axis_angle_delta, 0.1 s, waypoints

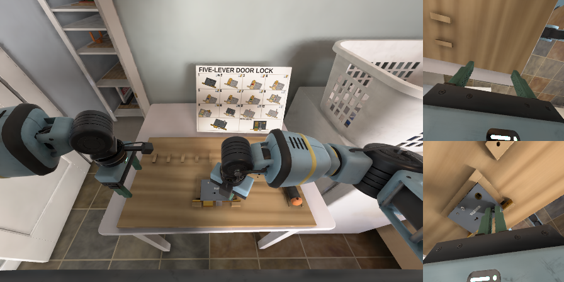R 404 -55 792, -1 1 -100, -50 -87 0, 8. L 426 244 849, 0 0 -100, -100 0 0, 83. Base. Head 0 48. Camera 204 0 1277, 67 0 -74, 0 -100 0

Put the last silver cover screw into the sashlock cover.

right position: 0.0 0.0 -0.1; rotation: 0.22 0.55 -0.80 0.1; gripper: 0.0
left position: 0.0 0.0 0.0; rotation: -0.92 -0.20 0.34 0.2
base: 0.0 0.1 0.0
head: 1.0 -0.1
